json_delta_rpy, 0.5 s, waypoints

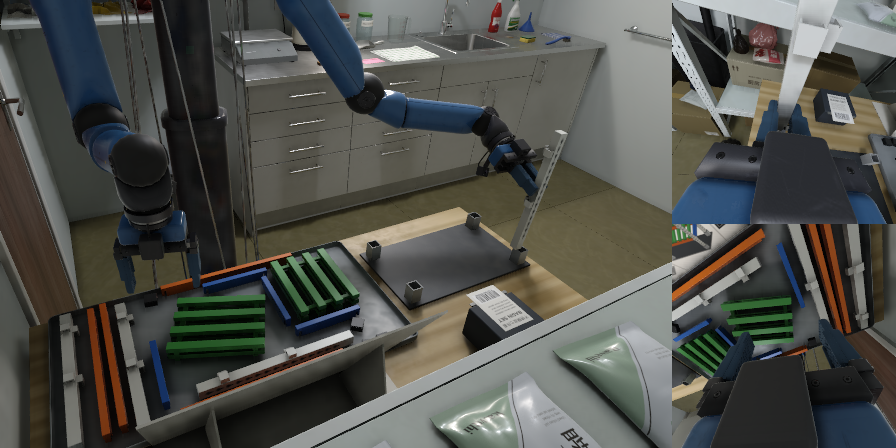R 539 -25 200, 0 0 -100, 0 -100 0, 94. L 353 781 222, 90 22 -37, 26 -97 4, 19. Base. Camera 1177 113 730, -81 19 -56, 20 98 5

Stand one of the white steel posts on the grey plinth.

{"right": {"position": {"x": 0.2, "y": -0.4, "z": -0.2}}, "left": {"position": {"x": -2.0, "y": 10.4, "z": 0.9}, "rotation": {"roll": 2.1, "pitch": -1.3, "yaw": 2.0}, "grip": 0.00}, "base": {"forward": 0.0, "left": 0.1, "turn_left": 0.0}}
